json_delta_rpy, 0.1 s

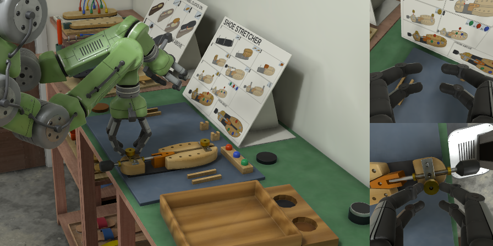R 385 -8 67, 0 0 -100, -98 20 0, 24, tips 18 -20 147, 18 21 147, -18 21 146, -18 -21 147. L 609 208 138, 61 26 -74, 40 -92 0, 28, tips 18 22 130, 18 -21 130, -18 -22 131, -18 22 131. Base. Camera -99 -1367 816, 39 82 -43, 91 -42 2

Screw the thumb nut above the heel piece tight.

{"right": {"position": {"x": 2.0, "y": -1.0, "z": -0.1}, "rotation": {"roll": 0.0, "pitch": 0.0, "yaw": -7.7}, "grip": 0.06}}
